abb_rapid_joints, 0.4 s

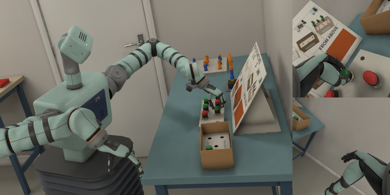R joints 110 108 -88 127 108 -73 62, 441 -330 219, 0 0 -100, 100 9 0, 81, tips 13 -10 103, 18 89 104, 4 90 105. L joints 55 98 -59 116 78 -53 66, 489 391 59, 0 0 -100, -100 -4 0, 18, tips 13 -22 105, 18 -54 106, 4 -53 105. Torso joints 232. Base. Camera 1001 -1043 823, -48 78 -39, 88 44 -19
T_ROB_R: MoveAbsJ [109.8,107.8,-87.6,126.8,108.4,-72.5,61.8], vmax, fine, tool0;
T_ROB_R: g_MoveTo 80.6;
T_ROB_R: Set_thumb [12.9,-10.4,103.1];
T_ROB_R: Set_index [18.0,89.3,103.9];
T_ROB_R: Set_middle [3.7,89.9,105.0];
T_ROB_L: MoveAbsJ [54.9,97.7,-59.0,115.9,77.7,-52.9,65.8], vmax, fine, tool0;
T_ROB_L: g_MoveTo 18.5;
T_ROB_L: Set_thumb [13.0,-22.5,104.7];
T_ROB_L: Set_index [18.3,-54.0,105.8];
T_ROB_L: Set_middle [3.8,-53.2,105.3];
Set_torso [231.7];
Set_base [0.0,0.0,0.0];

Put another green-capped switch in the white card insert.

T_ROB_R: Set_thumb [13.0,-10.6,103.0];
T_ROB_R: Set_index [17.9,89.3,103.8];
T_ROB_R: Set_middle [3.6,90.1,105.0];
T_ROB_L: MoveAbsJ [55.1,98.1,-58.8,116.0,78.4,-53.2,65.5], vmax, fine, tool0;
T_ROB_L: g_MoveTo 2.3;
T_ROB_L: Set_thumb [13.0,-30.7,103.4];
T_ROB_L: Set_index [17.2,-47.0,104.4];
T_ROB_L: Set_middle [3.5,-52.6,104.6];
Set_base [0.1,-0.2,0.0];
